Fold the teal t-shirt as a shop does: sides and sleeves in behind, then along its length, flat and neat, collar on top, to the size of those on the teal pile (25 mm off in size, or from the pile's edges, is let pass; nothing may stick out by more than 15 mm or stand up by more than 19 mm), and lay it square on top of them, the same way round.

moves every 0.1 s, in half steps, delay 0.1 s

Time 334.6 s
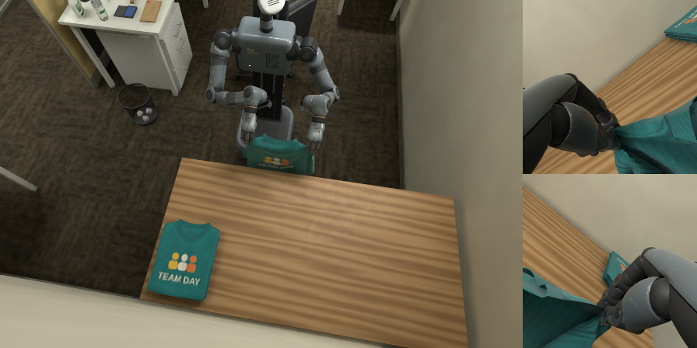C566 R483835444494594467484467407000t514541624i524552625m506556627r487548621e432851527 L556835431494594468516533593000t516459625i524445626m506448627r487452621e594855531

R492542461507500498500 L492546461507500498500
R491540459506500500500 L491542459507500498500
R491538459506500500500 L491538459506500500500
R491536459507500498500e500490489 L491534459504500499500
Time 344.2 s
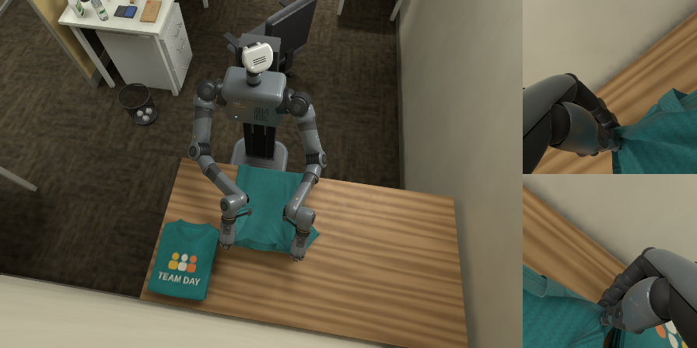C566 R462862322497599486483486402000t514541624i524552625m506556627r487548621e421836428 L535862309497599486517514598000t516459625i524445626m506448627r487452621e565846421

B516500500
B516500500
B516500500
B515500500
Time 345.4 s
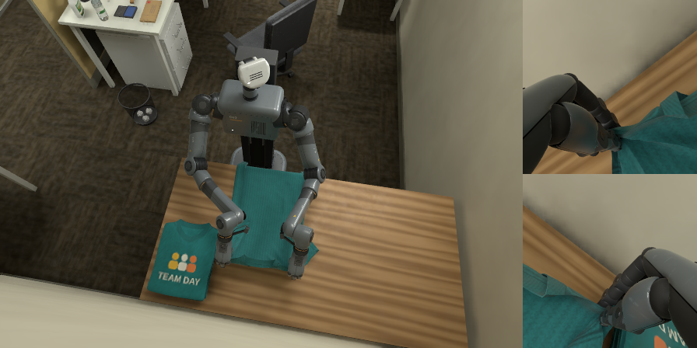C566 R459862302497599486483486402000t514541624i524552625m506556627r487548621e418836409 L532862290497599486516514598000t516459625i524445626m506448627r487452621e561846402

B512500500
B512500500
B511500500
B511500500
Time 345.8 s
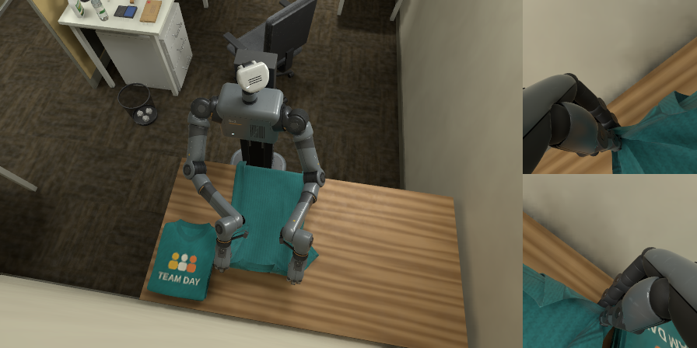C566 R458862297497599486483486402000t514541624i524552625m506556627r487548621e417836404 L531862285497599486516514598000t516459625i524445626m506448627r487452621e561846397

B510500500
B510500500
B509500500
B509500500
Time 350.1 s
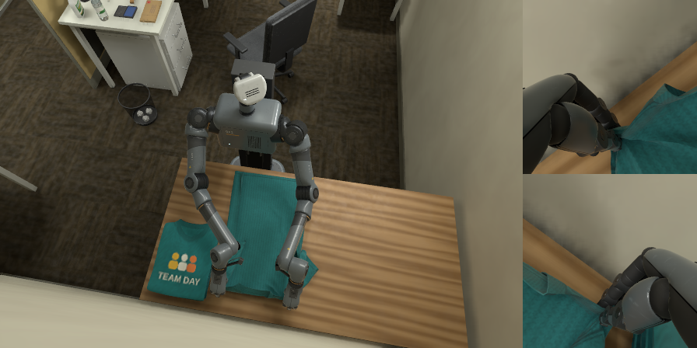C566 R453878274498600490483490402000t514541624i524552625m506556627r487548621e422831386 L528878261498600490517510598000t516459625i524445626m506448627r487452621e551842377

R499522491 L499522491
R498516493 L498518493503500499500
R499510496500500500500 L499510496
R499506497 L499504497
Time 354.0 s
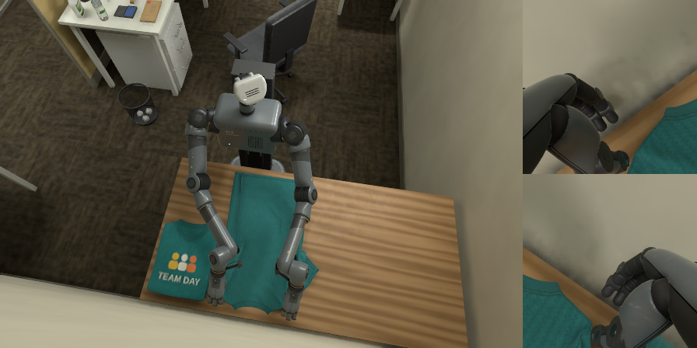C566 R452872267498598483483482403037t517520623i526573625m506573625r485573621e425828384 L527872255497599484517517597037t517480624i526427625m506427624r485426621e548839374

R502462520502500501500e470500502 L506460519
R500458523 L508458524
R503454529 L512458527503500499500
R501456534503500499500 L510458531
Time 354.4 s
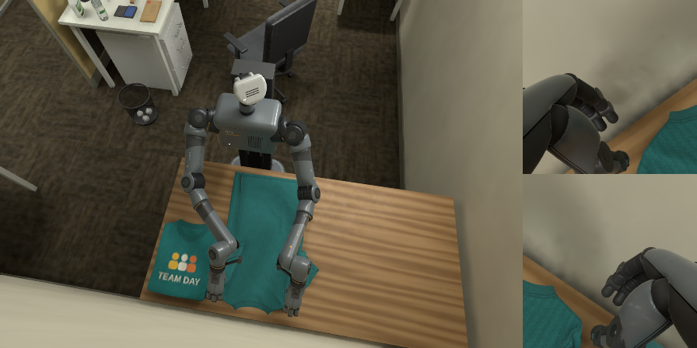C566 R452863272497599483483483403037t517520623i526573625m506573625r485573621e418828385 L528863259497599483517517597037t517480624i526427625m506427624r485426621e552840375

R499458538 L513458534
R501456540 L515458537502500501500
R502460543504500501500 L514460539504500499500
R500462542504500499500 L515462541
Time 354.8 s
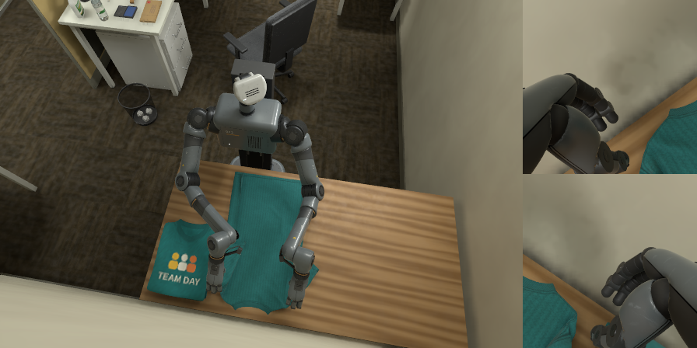C566 R453854280498599484483484403037t517520623i526573625m506573625r485573621e412831387 L531854267497599485517515597037t517480624i526427625m506427624r485426621e557841378

R500470542 L513468541
R500472542 L516472540502500501500
R502476543502500501500 L515478541
R502482543 L515482541
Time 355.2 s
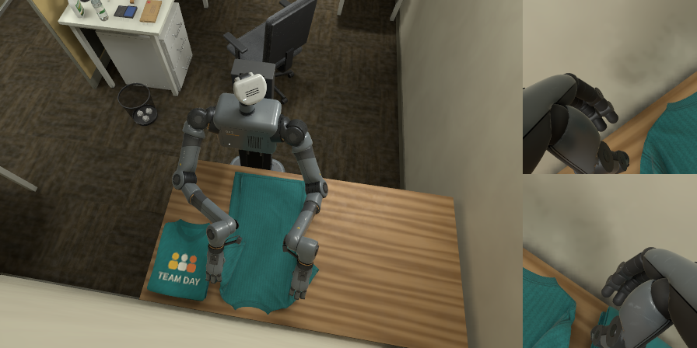C566 R453847290498599485483485403037t517520623i526573625m506573625r485573621e407833389 L534847276497599486517514597037t517480624i526427625m506427624r485426621e562843382

R501484545502498501500e479508512 L515482541503500499500
R500484547503498499500 L514484543
R502484549503498499500 L515486548504502501500
R503486552 L516486550
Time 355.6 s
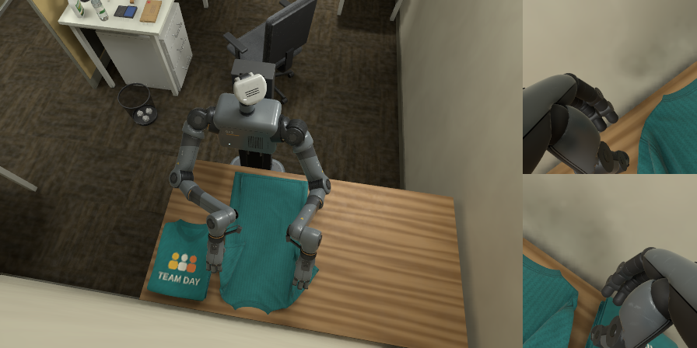C566 R453844300499599486484486402037t517520623i526573625m506573625r485573621e403836392 L537844285498599487517513598037t517480624i526427625m506426624r485426621e566845387

R502486554502498501500 L518484551502502501500
R502488556504496501500 L517486553503504499500
R501488558 L519488555
R502488560502496501500 L518488557502504501500
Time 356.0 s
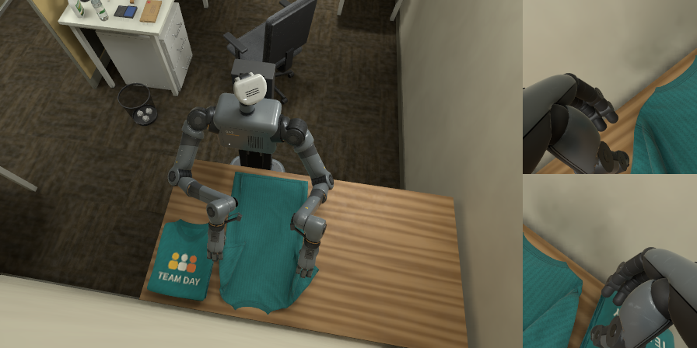C566 R453841312499599487486487402037t517520623i526573625m506573625r485573621e400839396 L541841297498599488520512597037t517480624i526427625m506426624r485426621e571848394

R503490563502496501500 L519490560502504501500
R503492565503496499500e483512519 L520492562503504499500
R501494564503496499500 L521492560503504499500
R501496562502496501500 L519494560502504501500
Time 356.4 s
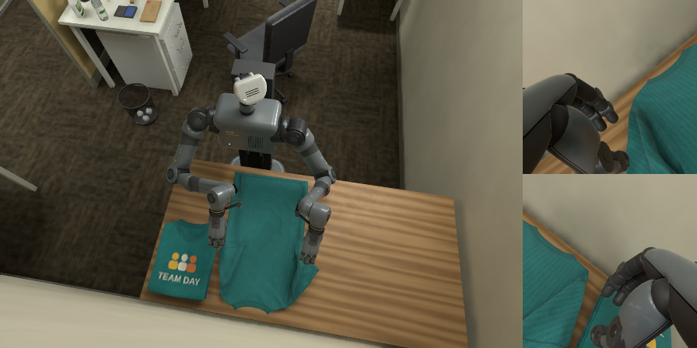C566 R454839326499599488488488401037t517520623i526573625m506573625r485573621e396843401 L545839310498599489523511597037t517480624i526427625m506427624r485426621e575851402

R502496554502496501500 L515496552502504501500
R501498545 L513498541
R500500530502498501500 L509500529
R500500517 L507500517
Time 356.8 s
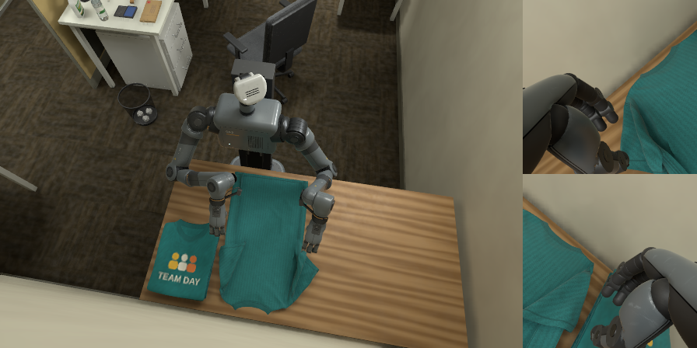C566 R454838337500599489491489401037t517520623i526573625m506573625r485573621e394846405 L548838320497599490525511596037t517480624i526427625m506426624r485426621e578853410

R502500507
R501500503
R500500500 L500500500
L499500502500502500500
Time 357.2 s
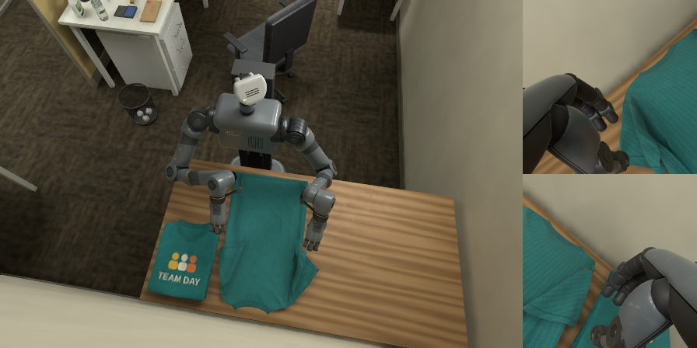C566 R454838338499599489491489401037t517520623i526573625m506573625r485573621e394846406 L549838322497599490525510596037t517480624i526427625m506426624r485426621e578854412

hold
hold
R496500501 L494500500t500503500i500498500m500498500r500498500
R489500502 L489502500t500505500i500495500m500495500r500495500
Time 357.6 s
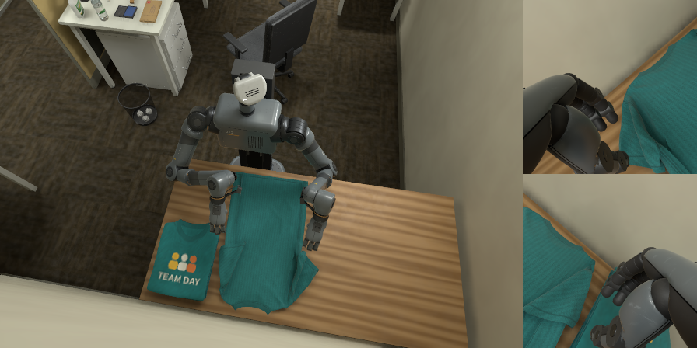C566 R454838338499599489491489401037t517520623i526573625m506573625r485573621e394846406 L549838322497599490526510596037t517480624i526427625m506426624r485426621e578854412

R476502507500498500500 L480504503t500505500
R465502509 L471506505500502500500
R454502511 L459510507498504499500
R447502513498500499500 L452512509497504501500
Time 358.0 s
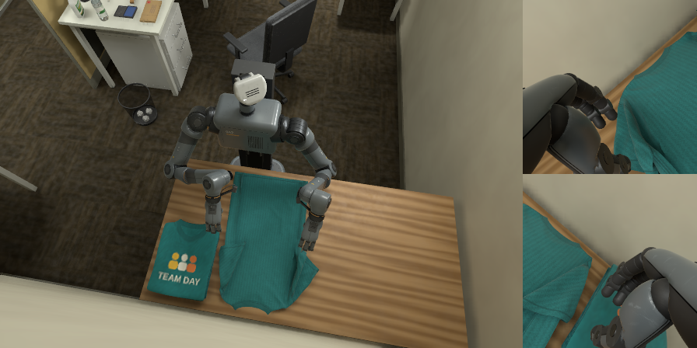C566 R448838340499599489492489401037t517520623i526573625m506573625r485573621e391847409 L544839323497599490526511596046t517485624i526422625m506422624r485422621e577854412

R445504512497498501500 L451514508497504501500
R445504512 L449516507
R447504513498498499500 L448518509497504501500
R449502512498498499500e469500546 L449516507497504501500
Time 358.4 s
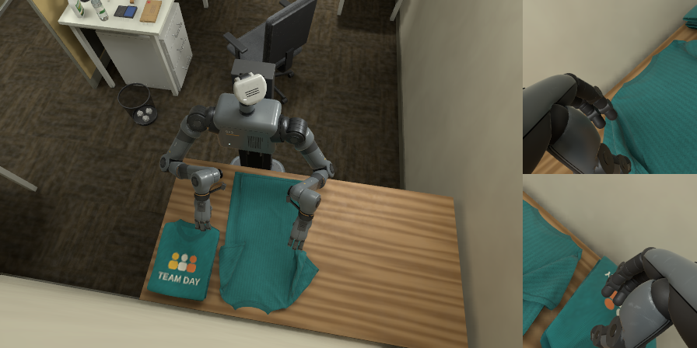C566 R436839342499599488493488401037t517520623i526573625m506573625r485573621e384849419 L533843324497599488529512595047t517485624i526422625m506422624r485422621e575856413

R451502512 L451518508497504501500
R451504512499498502500 L451518508
R456504512 L451520508498504499500
R458502511500498500500 L449518507497504501500
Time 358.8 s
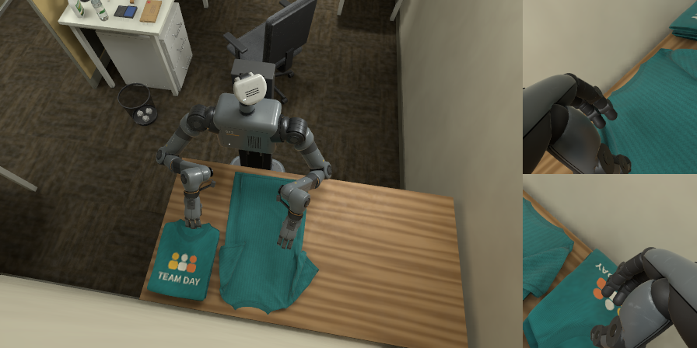C566 R425840345499599487495487401037t517520623i526573625m506573625r485573621e378849428 L522847326496599487531514594047t517485624i526422625m506422624r485422621e572858413

R461502509 L449520505497504501500
R462502510498498499500 L451520506
R464502511498498499500 L453522507497502501500
R469502510500498500500 L451524506497504501500
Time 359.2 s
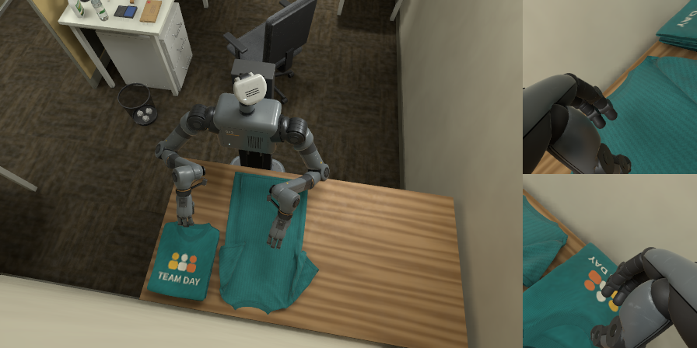C566 R417840347500599486496486401037t517520623i526573625m506573625r485573621e375849436 L511851327495599485533515593047t517485624i526422625m506422624r485422621e569859412

R471502509500498500500 L451526506
R472502507500496500500 L454524505499502502500
R472502507 L454524505497504501500
R473502510500498500500 L454526505497504501500
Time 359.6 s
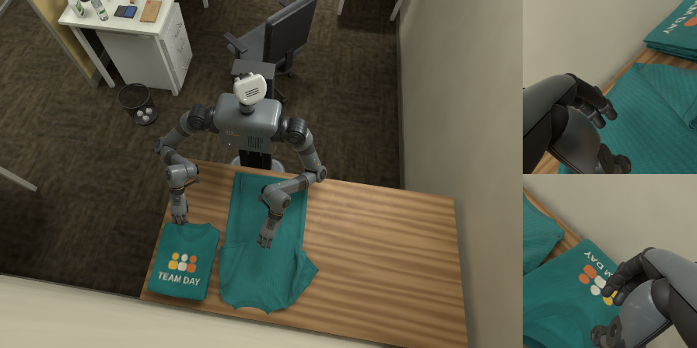C566 R411841349500599486499486401037t517520623i526573625m506573625r485573621e374850442 L500857328494599484535517592047t517485624i526422625m506422624r485422621e566861412

R476502508500498500500 L454528505
R478502509500496500500 L454528505497502501500
R478502509 L454528505497504501500
R480502508500498500500 L456530506
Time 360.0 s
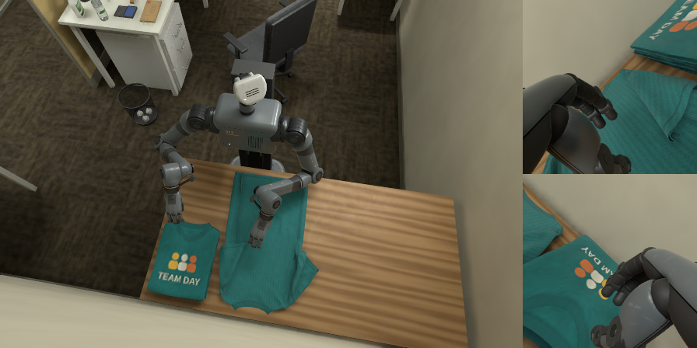C566 R405841351500599486501486401037t517520623i526573625m506573625r485573621e373850447 L490863329493598483537518591047t517485624i526422625m506422624r485422621e562863412

R483502507500496500500 L456530506499502502500
R485502505 L458530504497502501500
R488500504500498500500 L465526503497502501500
R492500506500498500500 L472520501
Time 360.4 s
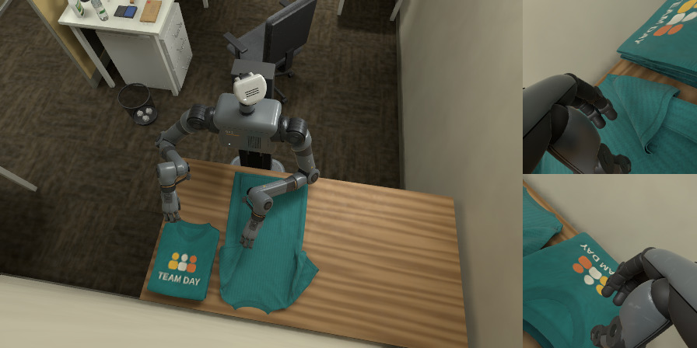C566 R402842352501599486503486401037t517520623i526573625m506573625r485573621e373850451 L481870330492598482538520590047t517485624i526422625m506422624r485422621e557865412

R495500502 L480514502499502502500
R497500501 L489508502
L496504501
hold
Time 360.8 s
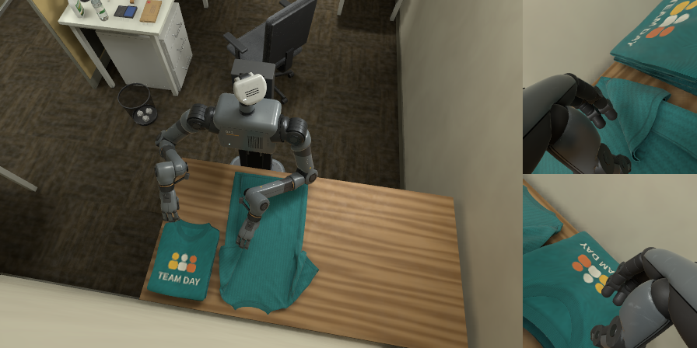C566 R401842353501599486504486401037t517520623i526573625m506573625r485573621e373850452 L477872330492598481539520590047t517485624i526422625m506422624r485422621e555866413

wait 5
L502500501
hold
hold
hold
L496500499
L492500497501498498500
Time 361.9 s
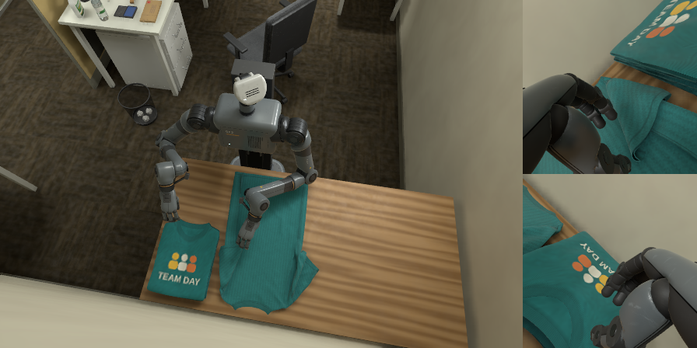C566 R401842353501599486504486401037t517520623i526573625m506573625r485573621e373850452 L477872330491598481539520590047t517485624i526422625m506422624r485422621e555866413

L484500497503494499500
L476500496503492499500
L468500493503490497500
L465500492505488498500
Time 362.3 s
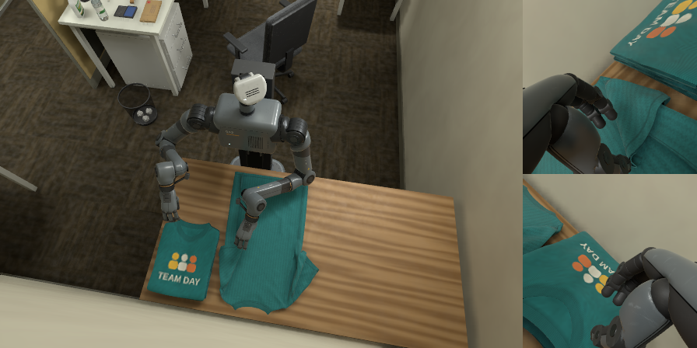C566 R401842353501599486504486401037t517520623i526573625m506573625r485573621e373850452 L474873329493598483536519591047t517485624i526422625m506422624r485422621e551866411

L463500491505488498500
L463502491505488498500
L465502492505488498500e463492474
L467502492504486499500e474486465
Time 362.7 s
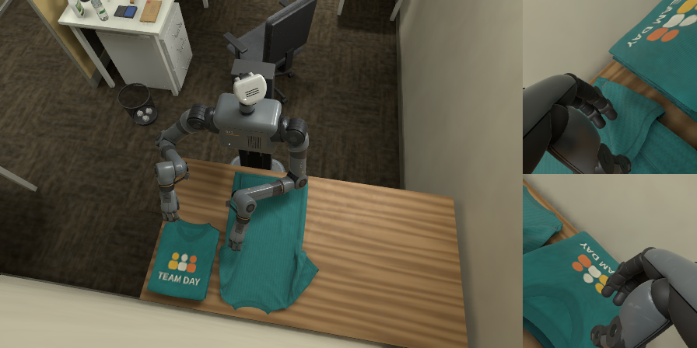C566 R401842353501599486504486401037t517520623i526573625m506573625r485573621e373850452 L467873327496599486528514595047t517485624i526422625m506422624r485422621e541866406

L467504491504486499500e482482460
L470506489505488498500e483480458
L470506489504486499500e482478460
L470510489506484500500e480476461
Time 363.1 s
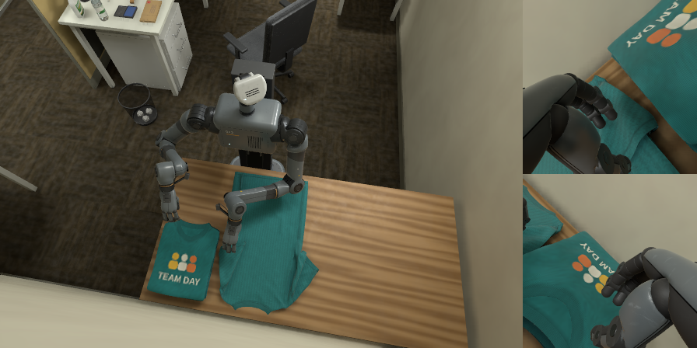C566 R401842353501599486504486401037t517520623i526573625m506573625r485573621e373850452 L460874325499599489518511598047t517485624i526422625m506422624r485422621e537862397

L472514490506484500500e480476465
L474516489504486499500e482476468
L482520491504490499500e487482476
L489522496504494499500e495488485
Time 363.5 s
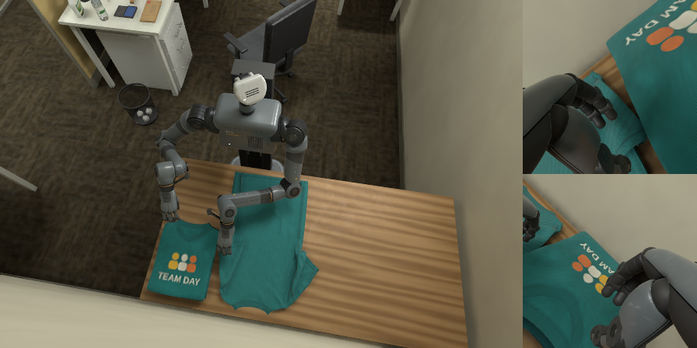C566 R401842353501599486504486401037t517520623i526573625m506573625r485573621e373850452 L453877322500600493506507600047t517485624i526422625m506422624r485422621e532857390

L495522496
L499520497502500501500
L500516500
L500510500502500501500
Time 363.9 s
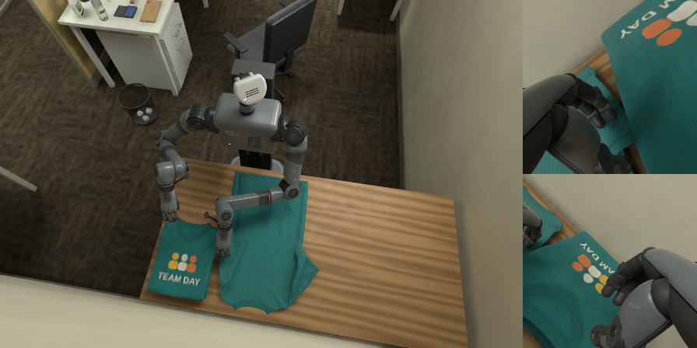C566 R401842353501599486504486401037t517520623i526573625m506573625r485573621e373850452 L452881322501600496503504600047t517485624i526422625m506422624r485422621e531855388

hold
L500502500
hold
hold
L497500501497500501500
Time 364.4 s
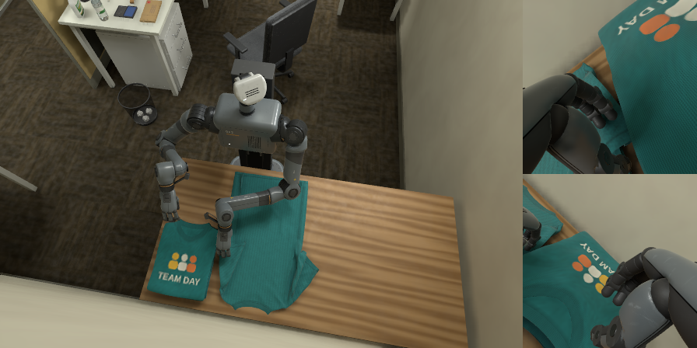C566 R401842353501599486504486401037t517520623i526573625m506573625r485573621e373850452 L452883322500600497503503600047t517485624i526422625m506422624r485422621e531856388

L497500501494500500500
L497502501489500500500
L497504501487500500500
L496504501487500502500
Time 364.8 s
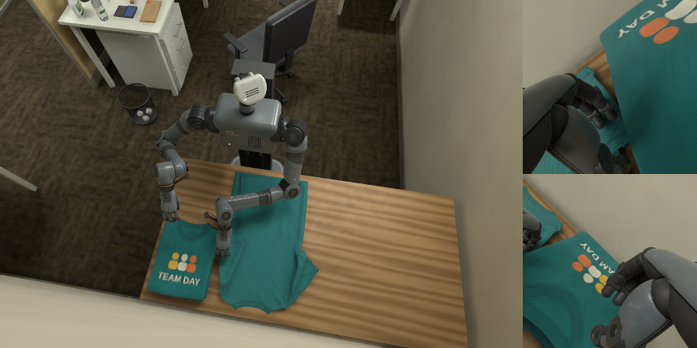C566 R401842353501599486504486401037t517520623i526573625m506573625r485573621e373850452 L451883322500600492503508600047t517485624i526422625m506422624r485422621e532856389

L496504501487500502500
L496504501489500500500
L496502501492500499500
hold
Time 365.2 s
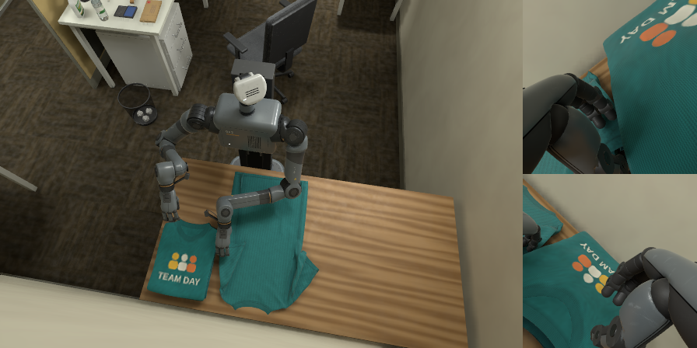C566 R401842353501599486504486401037t517520623i526573625m506573625r485573621e373850452 L450884321500598483503517598047t517485624i526422625m506422624r485422621e533857390

hold
hold
Lt500493500i500505500m500505500r500505500
hold
L502502501499500502500t500494500i500505500m500505500r500505500
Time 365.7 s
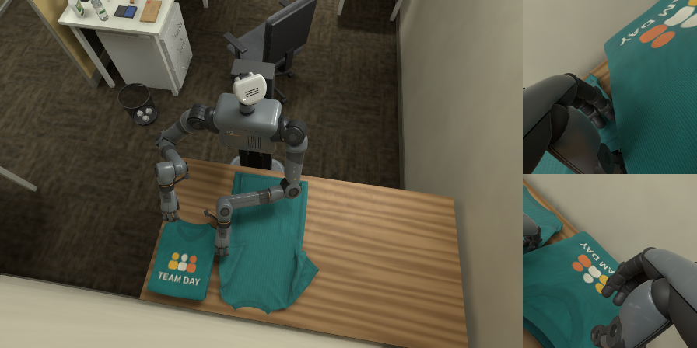C566 R401842353501599486504486401037t517520623i526573625m506573625r485573621e373850452 L450884321500598481503519598044t517483624i526423625m506423624r485423621e533857390

L503502499t500495500i499505500m500505500r500505500
Lt500496500i500505500m500505500r500505500
Lt500496500i499505500m500505500r500505500
L500502500t500496500i499505500m500505500r500505500
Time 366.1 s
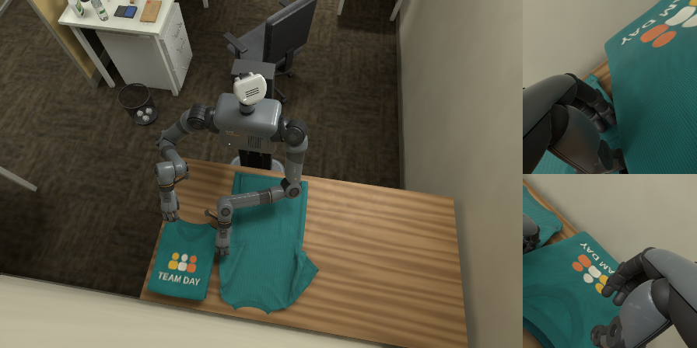C566 R401842353501599486504486401037t517520623i526573625m506573625r485573621e373850452 L450884321499598481503519598030t517476624i526430625m506430624r485430621e533857390

Lt500496500i499505500m500505500r500505500
Lt500496500i499506500m500505500r500505500
L500500500t500495500i499506500m500505500r500505500
L500502500t500495500i499506500m500505500r500505500
